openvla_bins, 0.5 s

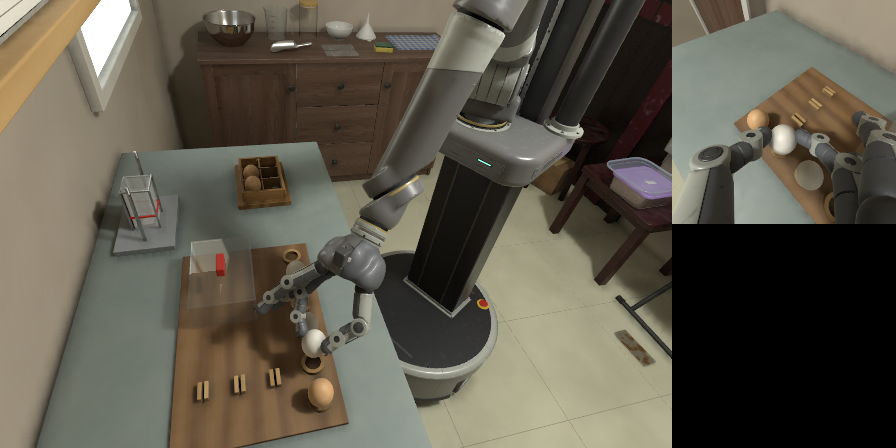R -32 183 651, -46 89 -1, -83 -43 35, 28, tips 0 -28 176, 30 97 175, 0 24 178, -30 103 173. Base. Camera 676, 7 -74 -67

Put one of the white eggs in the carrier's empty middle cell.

126 119 124 128 128 128 22 128 131 128 128 127 128 128 124 127 128 123 130 128 128 128
